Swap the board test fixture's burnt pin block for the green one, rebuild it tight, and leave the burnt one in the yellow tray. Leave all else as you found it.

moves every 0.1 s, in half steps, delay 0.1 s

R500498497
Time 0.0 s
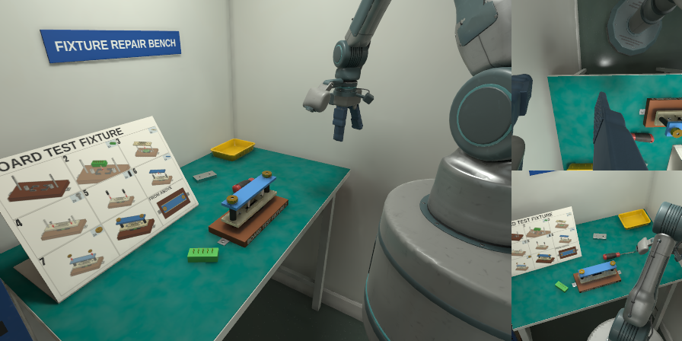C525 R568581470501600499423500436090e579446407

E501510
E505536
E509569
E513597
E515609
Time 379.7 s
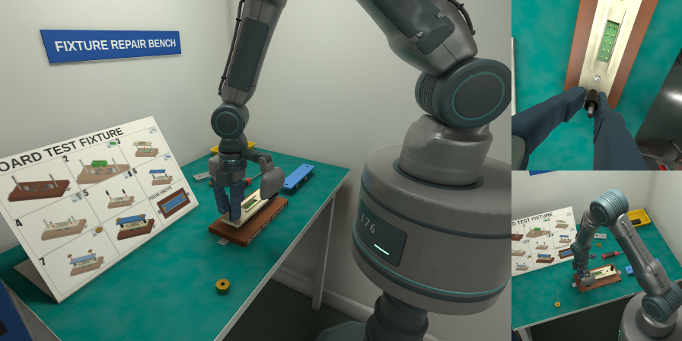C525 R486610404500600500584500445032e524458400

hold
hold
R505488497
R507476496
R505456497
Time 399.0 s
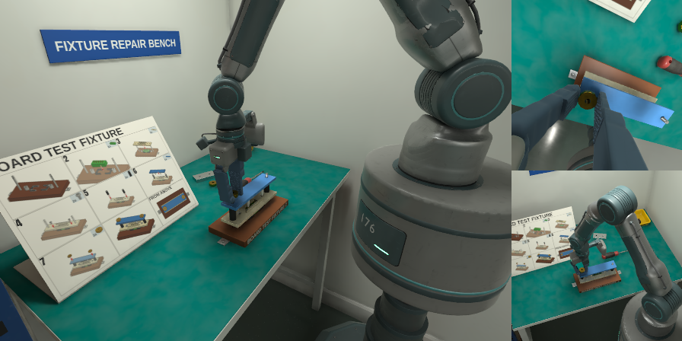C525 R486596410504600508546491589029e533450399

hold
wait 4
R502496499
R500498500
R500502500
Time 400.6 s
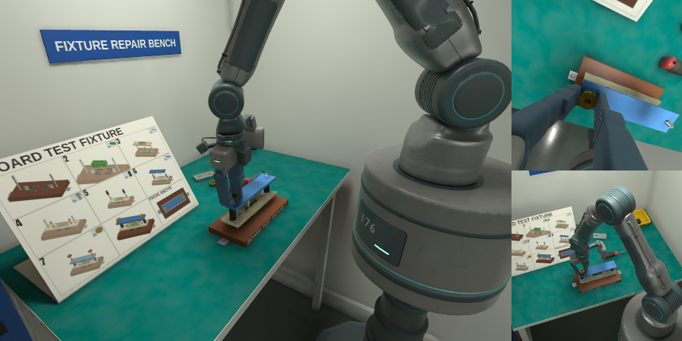C525 R486598410504600507546492589029e531451400

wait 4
R503496501
R504498500503502501500
R508498498503522501500
R512498493500548500500
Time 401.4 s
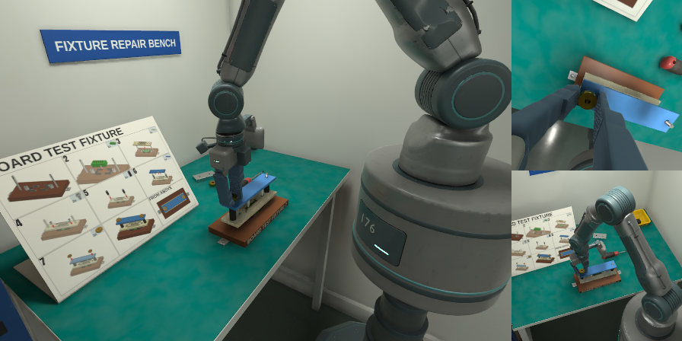C525 R486598410504600508547491588029e531451399

R514498489499580498500
R514498485499602498500
R511498483499614499500
R507498481498616499500
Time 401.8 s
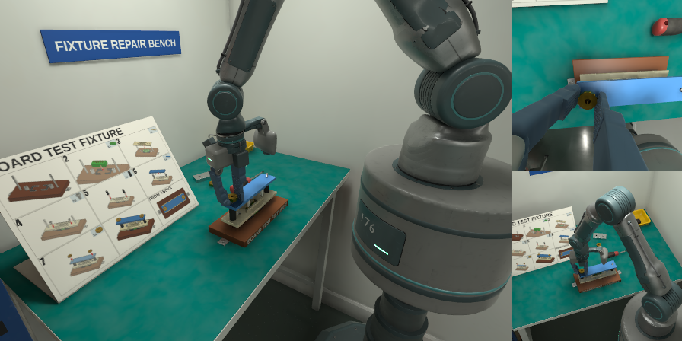C525 R488598408507600505589491545029e531451400

R503498480498616499500
R499498482498616500500
R495498482498616500500
R492498486498614499500
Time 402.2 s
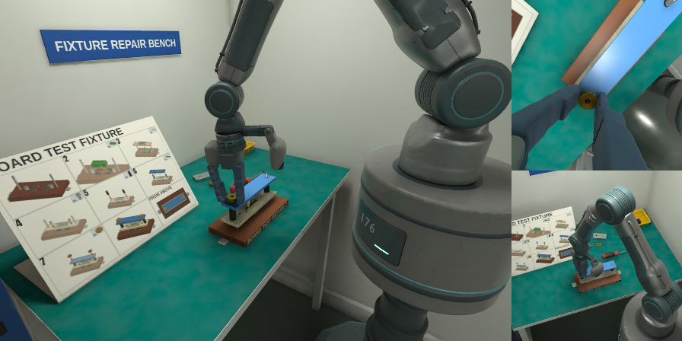C525 R488598405508600498593491463028e531452400

R489498488497614499500
R487498490497616500500
R484498495499616502500
R485498499499614502500
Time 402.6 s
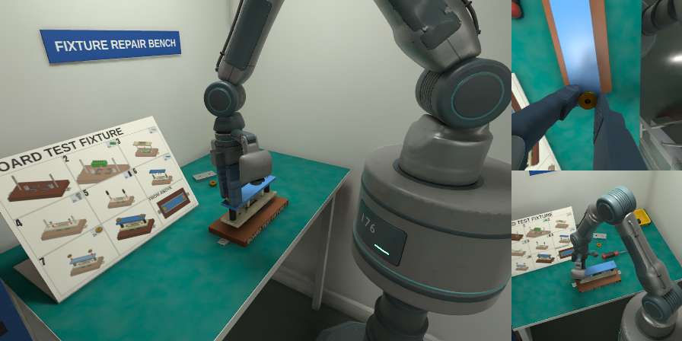C525 R486598403504600492535491407028e531452401

R485498502500614502500
R486498507498616502500
R488498510498616502500
R489498515501616502500
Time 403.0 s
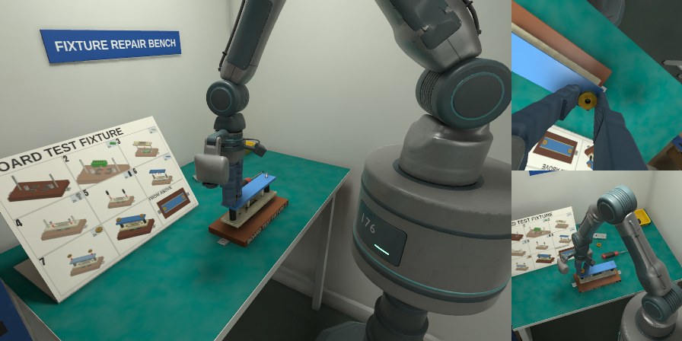C525 R483598403497600492454491412028e531451402

R492498517501616502500
R496498518499614501500
R500498519499612502500
R504498518500610500500
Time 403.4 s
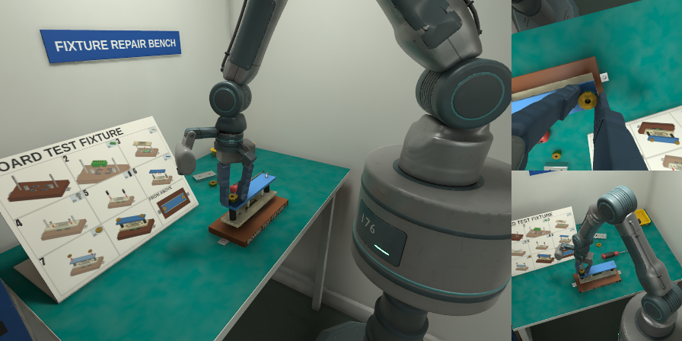C525 R481598406492600497404491475029e532451401

R507498517502608500500
R511498515502606500500
R514498513500606500500
R514498511500608500500
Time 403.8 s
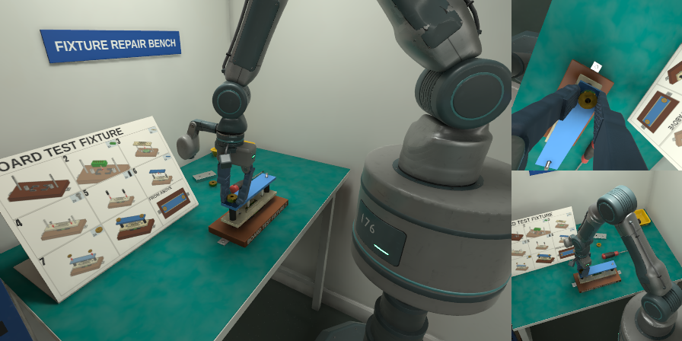C525 R481598409492600504414491550029e532450400

R513498508502596499500
R510498504501576499510
R506498502500548500509
R504498502500522500500
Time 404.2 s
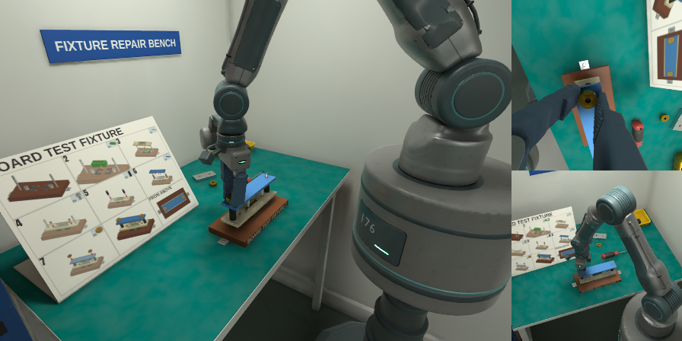C525 R483598410496600508460491591031e532451400

R503498499
hold
R497498497500484500500
R490498498500462500500
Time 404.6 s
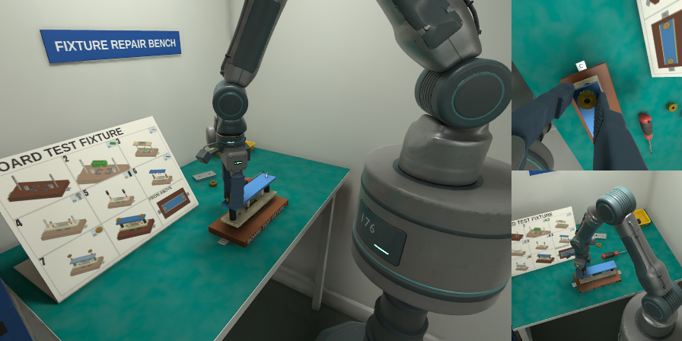C525 R483598410497600508464491593038e531451399

R487498495500432500500
R490496488500406500500
R494496484498390499500
R496496482499384499500
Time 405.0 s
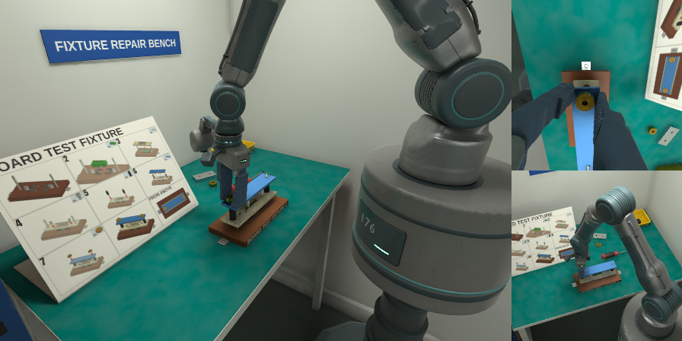C525 R480598409494600505421492561038e531451400

R500498481500384500500
R503498480500384500500
R509498480500384498500
R511498483500384498500
